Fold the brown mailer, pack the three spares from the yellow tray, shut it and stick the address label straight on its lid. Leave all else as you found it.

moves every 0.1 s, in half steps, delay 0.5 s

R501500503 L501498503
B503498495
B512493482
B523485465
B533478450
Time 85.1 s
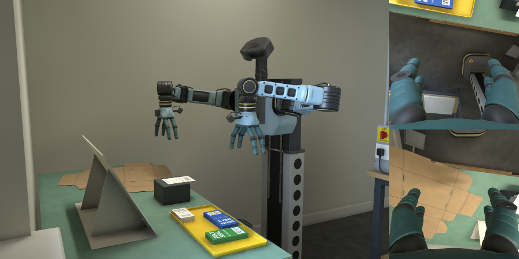C508 R464565660500600500555500416112t519434631i519566631m481566631r481434631e478519735 L546563562500600500445500584112t519566631i519434631m481434631r481566631e621519574

B540473439
B544471434
B544471433
B541473438
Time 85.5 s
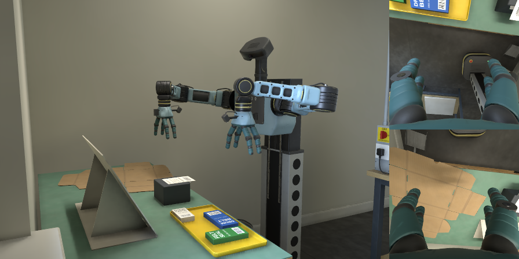C508 R458564667499600500550501414112t519434631i519566631m481566631r481434631e474519741 L535562564499600501450499586112t519566631i519434631m481434631r481566631e609519572

B534477448
B525483462
B514491478
hold
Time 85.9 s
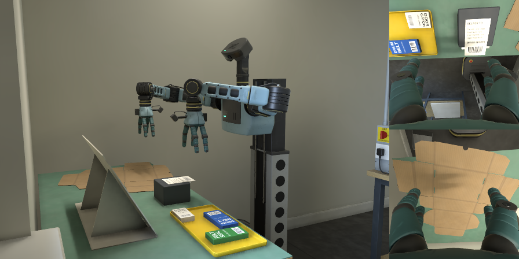C508 R431565694501600500533500406112t519434631i519566631m481566631r481434631e462519764 L487563579501600500467500594112t519566631i519434631m481434631r481566631e563519572

hold
hold
hold
hold
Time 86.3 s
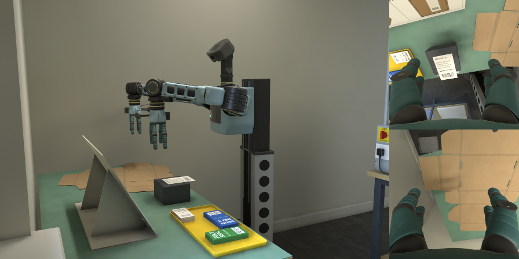C508 R417565715501600500522499402112t519434631i519566631m481566631r481434631e458519780 L459562594501600500479500598112t519566631i519434631m481434631r481566631e535519577

hold
hold
hold
Lt500494500r500498499
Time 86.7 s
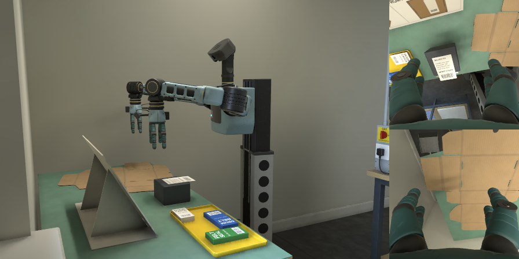C508 R419564713500600500522500402112t519434631i519566631m481566631r481434631e458519779 L461562592500600500478500598112t519566631i519434631m481434631r481566631e535519577

Lt500486502r500493501
Lt500483502r500490502
Lt500482501r500488503
Lt500484499r500489502
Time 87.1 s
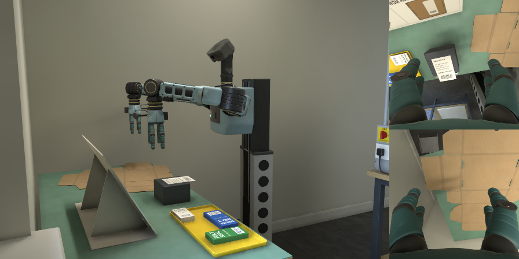C508 R418565714500600500522500402112t519434631i519566631m481566631r481434631e458519779 L461563593500600500478500598112t519566631i519434631m481434631r481566631e535519577

Lt500488498r500491501
Lr500493500
Lr500493499
Lr500493499
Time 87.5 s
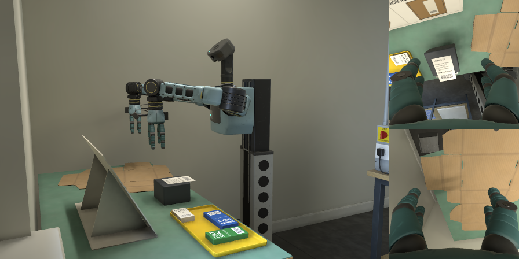C508 R418565714500600500522500402112t519434631i519566631m481566631r481434631e458519779 L460563593500600500478500598099t519549633i519434631m481434631r481558633e535519577

Lr500493499
Lr500493499
Lr500493498
hold
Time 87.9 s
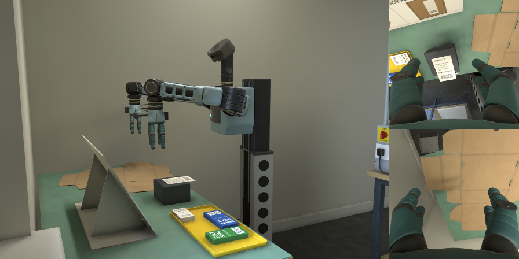C508 R418565714500600500522500402112t519434631i519566631m481566631r481434631e458519779 L461563593500600500478500598087t519537631i519434631m481434631r481548633e535519577

Lr500497499
hold
L503498503
hold
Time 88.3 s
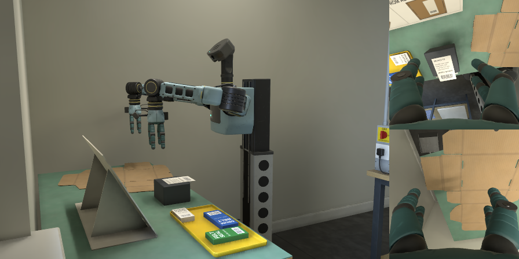C508 R418565714500600500522500402112t519434631i519566631m481566631r481434631e458519779 L460563593500600500478500598087t519537631i519434631m481434631r481540632e535519577

hold
L503498503
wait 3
R458496534504500502500 L484498506500466500500
R412492565507500503500 L469498513500430500500
R382490587509500504500 L453498519500404500500
R378492590509498504500 L450498522500396500500
R387490585509498504500 L450498521497394501500
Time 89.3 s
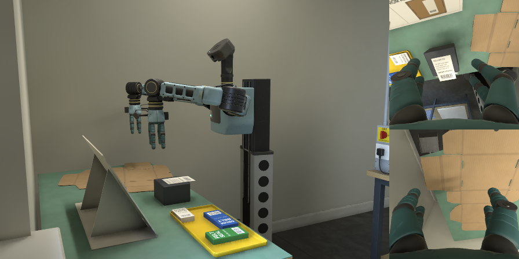C508 R418565714500600500522500402112t519434631i519566631m481566631r481434631e458519779 L461563593500600500478500598087t519537631i519434631m481434631r481537631e535519577

R403490577509500504500 L453498519497394501500e453486519
R437492552 L454498518499394502500e452484521
R469496528 L454498518499396502500
L453498519499396502500
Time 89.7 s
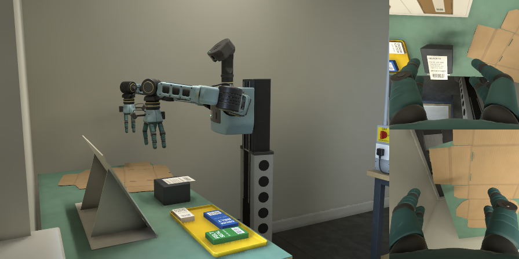C508 R404564724500600504522504402112t519434631i519566631m481566631r481434631e457519776 L455562595500600501442500582087t519537631i519434631m481434631r481537631e528518579

L453498519499394502500
L450498521497390501500
L448498522497386503500
L448500522494384504500
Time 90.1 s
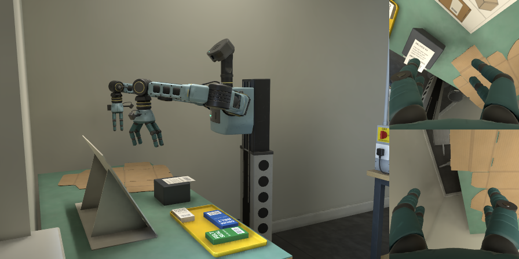C508 R389562736499600508522508403112t519434631i519566631m481566631r481434631e456518769 L446562598500600500405500532087t519537631i519434631m481434631r481537631e520516582

L448500522493384506500e448486541
L450500521493388506500
L450498521493390506500
L453496519494396504500
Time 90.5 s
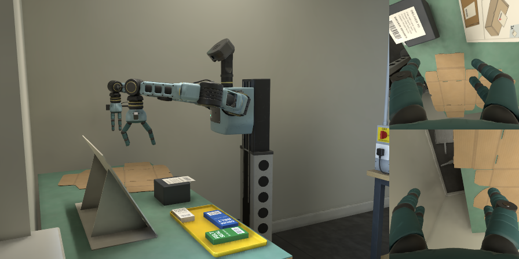C508 R388562736498600508522509403112t519434631i519566631m481566631r481434631e456518769 L438562601500600499405500468087t519537631i519434631m481434631r481537631e511515587

L454498518494400504500
L458498517494406504500
L463500515494416504500
L476498512497442503500
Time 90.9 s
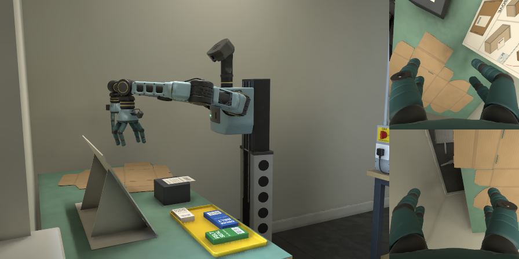C508 R388562736498600508522509403112t519434631i519566631m481566631r481434631e456518769 L428562605500600496447496415087t519537631i519434631m481434631r481537631e503512594

L489498506
hold
hold
hold
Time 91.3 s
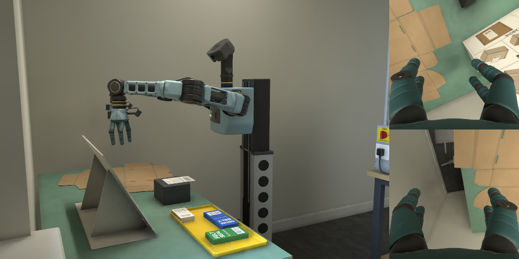C508 R388562736498600508522509403112t519434631i519566631m481566631r481434631e456518769 L420562608502600492503492400087t519537631i519434631m481434631r481537631e495512604

hold
hold
R504498502
L504500500
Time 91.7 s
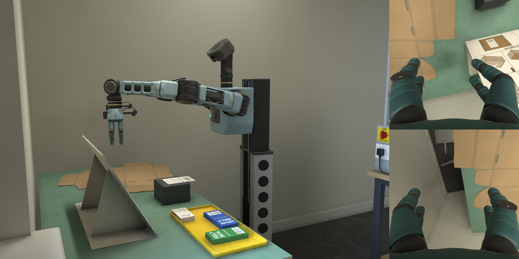C508 R388562736498600508522509403112t519434631i519566631m481566631r481434631e456518770 L417562609503600492522491403087t519537631i519434631m481434631r481537631e493513606

hold
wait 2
R504500500
R504506500e500508496 L504506502e495508507
R504518502e500520496 L504518502e495520507
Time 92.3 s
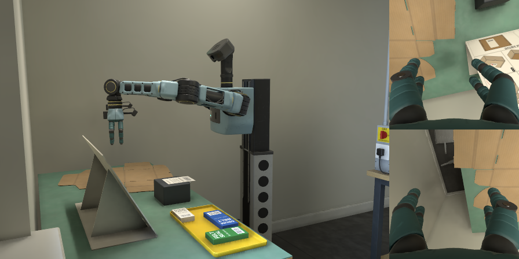C508 R388562736498600508522509403112t519434631i519566631m481566631r481434631e456518770 L417562609502600492522491403087t519537631i519434631m481434631r481537631e493513606

R504534502e499536493 L504534502e495536507
R504550502e499550493 L502550501e496550505
R504560502e498556495 L502560501e496556505
R504560502e500558496 L503560499e497558503
R504558502e498558495 L504558500e497558503
R504554500e499556493 L504552500e496558505
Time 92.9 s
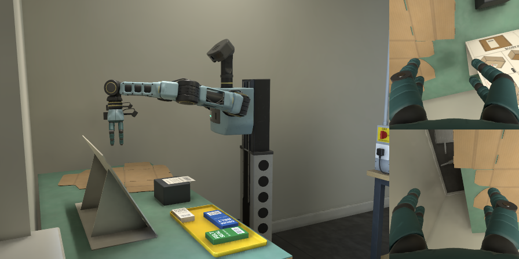C508 R388564736498600508522509403112t519434631i519566631m481566631r481434631e456520770 L417564609502600492522491403087t519537631i519434631m481434631r481537631e493515606

R504552500e499554493 L504550502e496558505
R504550502e499552493 L504550502e495554507
R502550501e499554493 L504552502e495556507
R502552501e499556493 L504554502e496556505
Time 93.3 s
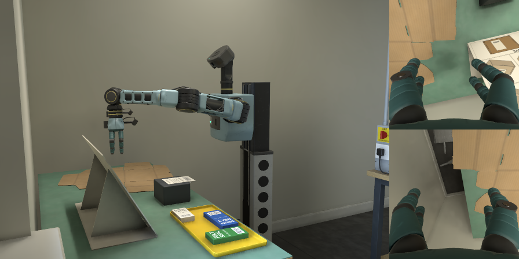C508 R388574736498600508522509403112t519434631i519566631m481566631r481434631e456530770 L417575608502600492522491403087t519537631i519434631m481434631r481537631e493525606

R504550500e499554493 L502550501e496554505
R504548502e499550493 L502546501e496552505
R504544502e499548493 L504542502e495550507
R504534502e499546491 L504534502e495548507
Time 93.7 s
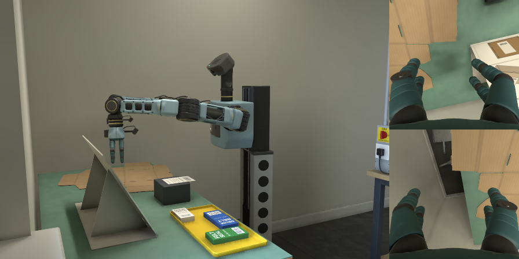C508 R388584736498600508522509403112t519434631i519566631m481566631r481434631e456539770 L417584608502600492522491403087t519537631i519434631m481434631r481537631e493534606

R504520500 L504522500e495532507
R503508499
hold
hold
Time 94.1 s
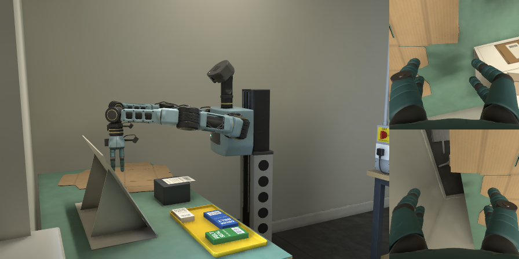C508 R388593736498600508522509403112t519434631i519566631m481566631r481434631e456548770 L417593609502600492522491403087t519537631i519434631m481434631r481537631e493543606

L502500501
hold
hold
R500516504504498502500 L501516498496500500500
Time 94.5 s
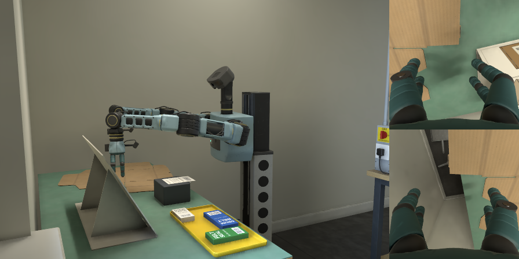C508 R388596736498600508522509403112t519434631i519566631m481566631r481434631e456552770 L418596608502600492522491403087t519537631i519434631m481434631r481537631e493546606

R497538507508498501500 L500538494492498499500
R494558508512498503500 L499558491488498497500
R493566506514500504500 L499566491486498498500
R497562503514500504500 L500562494486500498500
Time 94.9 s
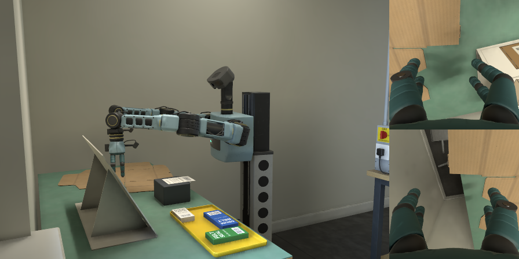C508 R388596736498600508522509403112t519434631i519566631m481566631r481434631e456552769 L417596608502600492522491403087t519537631i519434631m481434631r481537631e493546606

R501550503512500503500 L503550499487500499500
R504532502 L504532502492500499500
R504516502
hold
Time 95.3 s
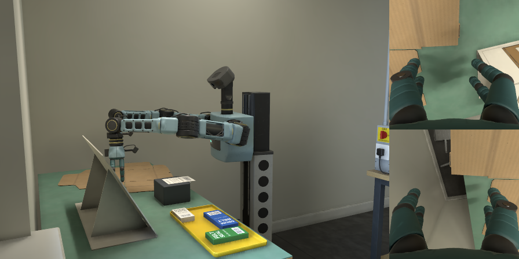C508 R387605737497599514523515404112t519434631i519566631m481566631r481434631e455555768 L417605607504599486523485404087t519537631i519434631m481434631r481537631e492549607

R503500499
R503500499
L502502501
R502502501 L502504501
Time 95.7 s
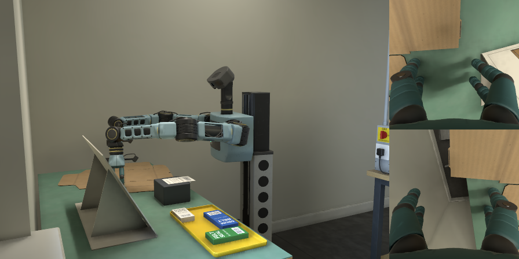C508 R387612738496598519523520405112t519434631i519566631m481566631r481434631e455558767 L417611607504598480523480405087t519537631i519434631m481434631r481537631e491552607

R502506501 L502506501
L502506501
hold
R502506501502500501500
Ri500501500m500501500
hold
R503504499
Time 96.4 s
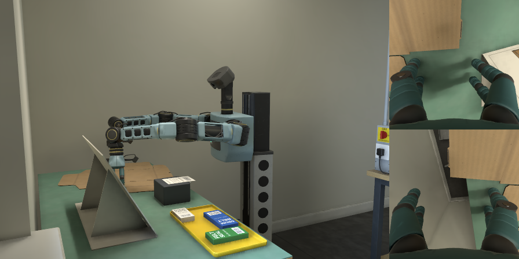C508 R387612738496598519523519405112t519434631i519566631m481566631r481434631e455558767 L417612607504598481523480405087t519537631i519434631m481434631r481537631e491552608

R503502493 L501502507
R506498485 L498500514
R508498482i500501499m500501499 L498498521
R508498482 L496498520
R505498489498500499500i500503499 L498498514500500500500
R504494495494500500500i500503499m500502499 L501496507504500502500
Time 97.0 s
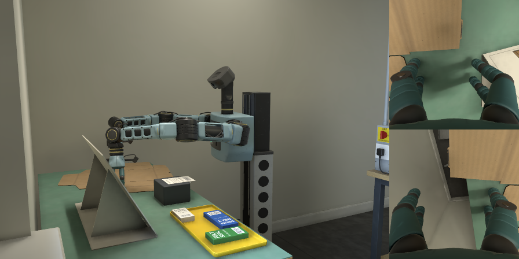C508 R387612738496598518522519404112t519434631i519566631m481566631r481434631e455558767 L417612607504598481523481405087t519537631i519434631m481434631r481537631e491552608

R503492499490500498500 L503492503510500502500
R503488499486500498500m500503499 L504488502516500504500i500498499m500497499
R503484499486500496500i500504498 L504482502516500504500
R503478497488500497500m500504499 L502478505512500503500
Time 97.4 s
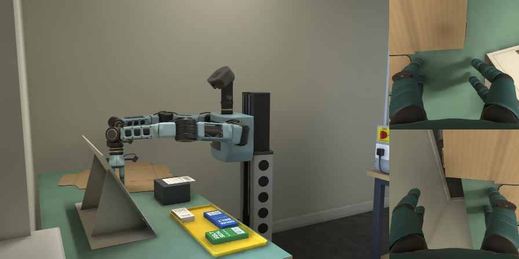C508 R387612735496598519523520405112t519434631i519565631m481565631r481434631e454558766 L416611609504598481523480405084t519537631i519437632m481435631r481537631e490552609

R506470492492500499500 L501470509507500503500
R508462486i500505498m500505498 L498462514
R511454474 L497454527m500495498
R513450464i500506498m500506498 L495450539
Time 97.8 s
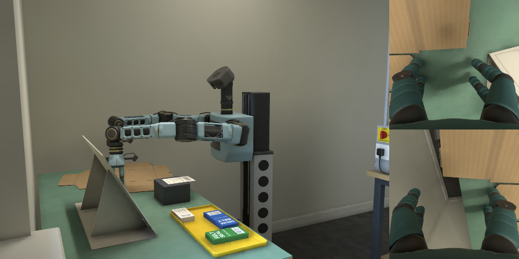C508 R387610734497599513523514404112t519434631i519564632m481564631r481434631e455558768 L416610610503599487523486404084t519537631i519437632m481437632r481537631e491552607

R516452446497498501500i500506497m500506497 L490452554501500503500
R520458430498498506500i500507497m500507497 L486460570500500506500
R524476415498500510500i500507497m500507497 L484474586496502509500i500495498
R528494407500500511500 L479494597496502509500i500494498
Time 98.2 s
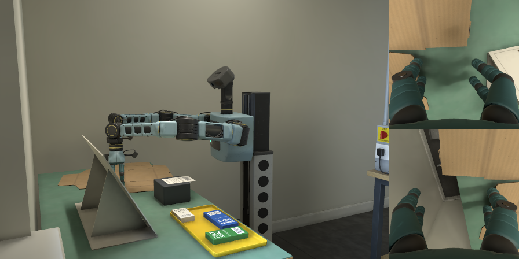C508 R388605733498600509523509403112t519434631i519564632m481564632r481434631e455555767 L416605611502600491523491403083t519537631i519438632m481438633r481537631e491550607

R526520405500500511500i500505498m500499500 L478520599495500511500i500493498
R524540410499498513500i500500501m500497501 L479546593494500510500
R519540432i500497502m500496502 L487544568494500508500
Ri500495502 L495528537
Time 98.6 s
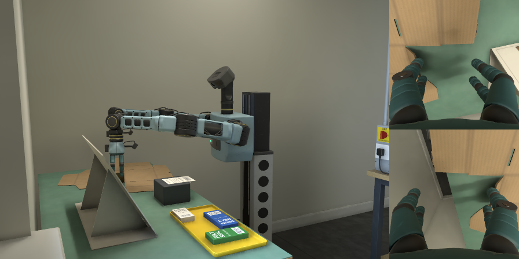C508 R390597724496600507523508403112t519434631i519565631m481567631r481434631e455552762 L414597620499600492524492403080t519537631i519441633m481436632r481537631e489546612

Ri500495502
Ri500495502
R504500502i500495502 Li500503501
Ri500494502
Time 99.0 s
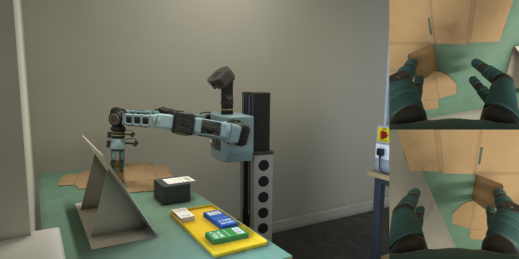C508 R394600708489599506522508403112t519434631i519573628m481568630r481434631e455554757 L410600637494599490524492403091t519537631i519430629m481433631r481537631e486548618

hold
R503502499i500493503 L504502502
R505522487499500502500i500492503 L501522513499500502500
R510546472500500504500i500492503 L497546529498502504500
